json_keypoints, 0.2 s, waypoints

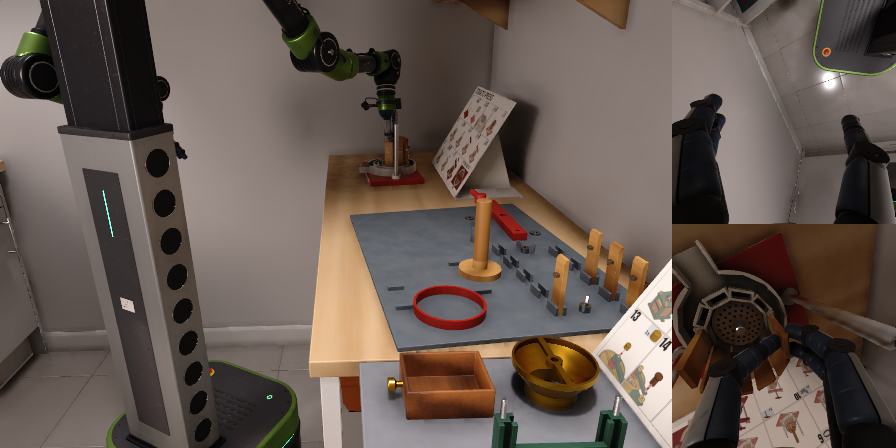R 688 -315 1006, 37 4 -93, 90 25 36, 3, tips 0 -11 145, 12 9 147, -12 9 147. L 191 221 970, 30 0 -95, -95 0 -30, 126, tips 0 75 145, 12 -74 147, -12 -74 147. Base. Camera -847 -1007 1339, 80 48 -36, 50 -86 -4
{"right": {"points": [644.3, -320.0, 1117.7, 677.7, -318.4, 1001.9, 698.7, -312.6, 1010.4], "thumb": [0.0, -11.2, 144.7], "index": [11.5, 9.2, 147.0], "middle": [-11.5, 9.3, 146.8]}, "left": {"points": [154.7, 220.5, 1084.2, 120.8, 220.9, 947.9, 260.3, 220.4, 991.5], "thumb": [0.0, 75.1, 145.4], "index": [11.5, -74.0, 146.6], "middle": [-11.5, -74.0, 146.6]}, "base": [0.0, 0.0, 0.000]}

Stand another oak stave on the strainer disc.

{"right": {"points": [653.6, -331.1, 1109.1, 686.7, -322.8, 993.6, 704.8, -318.1, 1000.9], "thumb": [0.0, -1.6, 141.0], "index": [11.5, 0.0, 142.8], "middle": [-11.5, 1.2, 143.5]}, "left": {"points": [155.3, 219.9, 1084.2, 121.4, 220.4, 947.8, 260.8, 219.9, 991.5], "index": [11.5, -74.1, 146.5], "middle": [-11.5, -74.1, 146.5]}}
